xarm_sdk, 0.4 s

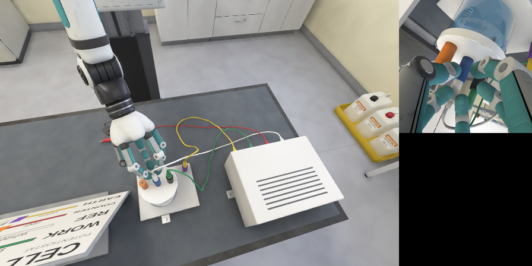R 673 81 990, 67 21 -71, -4 97 26, 31, tips 0 -22 147, 21 -7 147, 13 18 147, -19 18 147, -26 -3 147. Base. Camera 852 133 1444, -48 18 -86, 25 97 6
arm.set_servo_cartesian([673.3, 80.7, 989.6, 160.1, 41.3, 168.9])
arm.set_gripper_position(164)
arm.move_thumb(0.0, -22.0, 147.0)
arm.move_index(21.0, -6.6, 146.6)
arm.move_middle(13.0, 17.9, 146.9)
arm.move_ring(-18.8, 17.6, 146.6)
arm.move_little(-25.7, -2.9, 146.9)
base.move(0.0, 0.0, 0.0)

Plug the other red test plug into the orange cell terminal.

arm.set_servo_cartesian([652.0, 74.9, 990.4, 160.1, 41.2, 168.8])
arm.set_gripper_position(166)
arm.move_thumb(0.0, -25.0, 147.0)
arm.move_index(24.0, -7.7, 146.7)
arm.move_middle(15.0, 19.9, 146.9)
arm.move_ring(-14.7, 18.1, 146.4)
arm.move_little(-23.9, -4.2, 146.2)
base.move(-0.2, 0.0, 0.0)
